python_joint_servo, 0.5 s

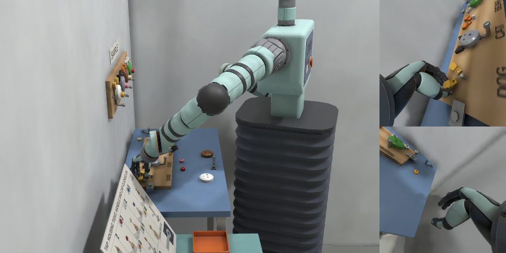R joints -4 13 -15 128 32 -102 50, 361 -197 935, 0 0 -100, 100 0 0, 31, tips 12 17 104, 20 61 105, 5 61 105. L joints 29 79 -68 95 54 -13 32, 415 406 872, 5 -1 -100, -94 35 -5, 15, tips 13 -25 105, 20 -53 105, 5 -53 105. Torso joints 371. Base. Camera -243 1709 1639, 32 -87 -37, -94 -34 -1
right.servo_j([-0.068, 0.223, -0.256, 2.240, 0.556, -1.777, 0.872])
right.gripper.move(0.031)
right.move_thumb(0.012, 0.017, 0.104)
right.move_index(0.020, 0.061, 0.105)
right.move_middle(0.005, 0.061, 0.105)
left.servo_j([0.509, 1.380, -1.193, 1.657, 0.945, -0.226, 0.551])
left.gripper.move(0.015)
left.move_thumb(0.013, -0.025, 0.105)
left.move_index(0.020, -0.053, 0.105)
left.move_middle(0.005, -0.053, 0.105)
torso.move(0.371)
base.move(0.000, 0.000, 0.000)

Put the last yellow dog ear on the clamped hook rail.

left.servo_j([0.515, 1.383, -1.200, 1.656, 0.952, -0.222, 0.547])
left.gripper.move(0.000)
left.move_thumb(0.014, -0.032, 0.103)
left.move_index(0.019, -0.050, 0.104)
left.move_middle(0.005, -0.051, 0.104)
